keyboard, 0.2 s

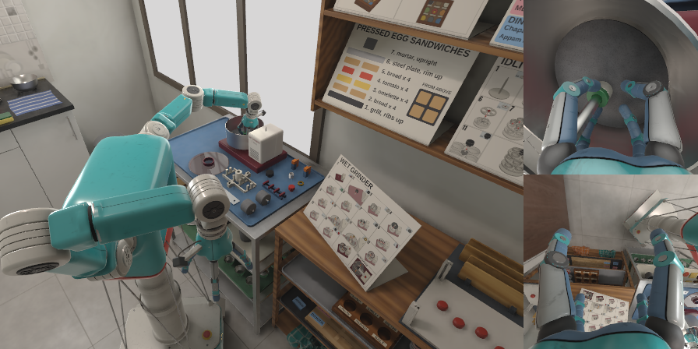R -100 640 461, 0 100 0, -7 0 100, 126, tips 0 -73 123, 72 0 123, 0 72 123, -72 0 123. L -75 933 1501, -18 96 20, 98 19 -3, 41, tips 0 28 123, 28 0 123, 0 -27 123, -27 0 123. Base. Camera 1035, 0 63 78, 100 0 0

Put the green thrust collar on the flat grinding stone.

L> x15 thumb 0 2 0 index 2 0 0 middle 0 -3 0 ring -2 0 0
